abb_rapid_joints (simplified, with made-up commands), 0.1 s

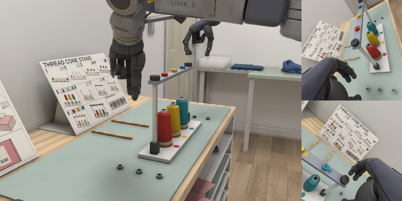R joints 29 107 -80 124 71 -92 95, 392 -50 287, 3 0 -100, 100 3 3, 52, tips 15 15 125, 24 84 126, 6 79 126, -10 40 66, -21 39 60. L joints 88 86 -83 87 118 -78 -62, 418 394 228, 0 1 -100, -51 86 0, 35, tips 15 -22 124, 24 -72 126, 6 -72 125, -10 -41 66, -21 -39 59. Torso joints 620. Base. Camera 117 961 372, 40 -88 -25, -91 -42 0
T_ROB_R: MoveAbsJ [28.8,107.0,-79.9,124.1,70.7,-91.9,94.9], v10, fine, tool0;
T_ROB_R: g_MoveTo 51.6;
T_ROB_R: Set_thumb [14.7,14.7,124.8];
T_ROB_R: Set_index [24.4,83.8,125.9];
T_ROB_R: Set_middle [5.9,78.8,125.6];
T_ROB_R: Set_ring [-9.7,39.9,65.8];
T_ROB_R: Set_little [-21.3,38.7,59.6];
T_ROB_L: MoveAbsJ [87.8,86.5,-82.9,87.0,118.0,-78.4,-62.1], v10, fine, tool0;
T_ROB_L: g_MoveTo 35.2;
T_ROB_L: Set_thumb [14.9,-21.6,124.4];
T_ROB_L: Set_index [24.2,-71.9,125.9];
T_ROB_L: Set_middle [5.8,-71.7,124.9];
T_ROB_L: Set_ring [-10.2,-40.6,66.2];
T_ROB_L: Set_little [-21.2,-39.2,59.4];
Set_torso [620.2];
Set_base [0.0,0.0,0.0];

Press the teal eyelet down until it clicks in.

T_ROB_R: MoveAbsJ [45.1,101.8,-71.0,129.4,74.1,-89.1,78.2], v800, fine, tool0;
T_ROB_R: g_MoveTo 50.6;
T_ROB_R: Set_thumb [14.8,13.9,124.8];
T_ROB_R: Set_index [24.2,80.2,126.0];
T_ROB_R: Set_middle [5.9,79.1,125.6];
T_ROB_R: Set_ring [-9.7,39.8,65.8];
T_ROB_R: Set_little [-21.1,38.8,59.7];
T_ROB_L: MoveAbsJ [87.7,86.4,-82.9,86.6,118.0,-78.5,-62.3], v20, fine, tool0;
T_ROB_L: g_MoveTo 35.0;
T_ROB_L: Set_thumb [15.5,-22.2,124.4];
T_ROB_L: Set_index [24.2,-71.8,125.9];
T_ROB_L: Set_middle [5.9,-72.3,124.9];
T_ROB_L: Set_ring [-10.3,-40.6,66.4];
T_ROB_L: Set_little [-21.6,-38.9,59.4];
Set_base [-0.1,-0.1,0.0];
